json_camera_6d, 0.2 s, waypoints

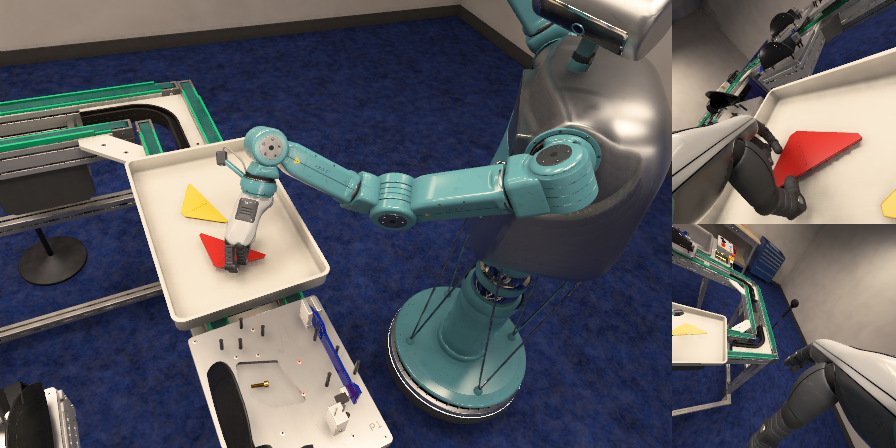R 53 -471 907, -12 67 73, -94 -31 13, 96, tips 15 -12 123, 21 106 124, 4 106 125. L -181 64 908, -12 68 73, 19 -70 69, 24, tips 17 -20 107, 17 -73 108, 7 -44 66. Camera 1644, 12 -67 -73
{"right": {"position": [0.053, -0.471, 0.907], "rotation": [-0.316, 0.671, -0.671, -0.942, -0.309, 0.133], "gripper": 0.096, "thumb": [0.015, -0.012, 0.123], "index": [0.021, 0.106, 0.124], "middle": [0.004, 0.106, 0.125]}, "left": {"position": [-0.181, 0.064, 0.908], "rotation": [-0.976, -0.215, 0.043, 0.185, -0.704, 0.686], "gripper": 0.024, "thumb": [0.017, -0.020, 0.107], "index": [0.017, -0.073, 0.108], "middle": [0.007, -0.044, 0.066]}}

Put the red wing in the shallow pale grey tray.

{"right": {"position": [0.053, -0.471, 0.907], "rotation": [-0.316, 0.671, -0.671, -0.941, -0.310, 0.133], "gripper": 0.096, "thumb": [0.015, -0.012, 0.123], "index": [0.021, 0.106, 0.124], "middle": [0.004, 0.106, 0.125]}, "left": {"position": [-0.181, 0.069, 0.913], "rotation": [-0.976, -0.215, 0.042, 0.185, -0.705, 0.685], "gripper": 0.009, "thumb": [0.017, -0.023, 0.106], "index": [0.017, -0.069, 0.107], "middle": [0.007, -0.044, 0.066]}}
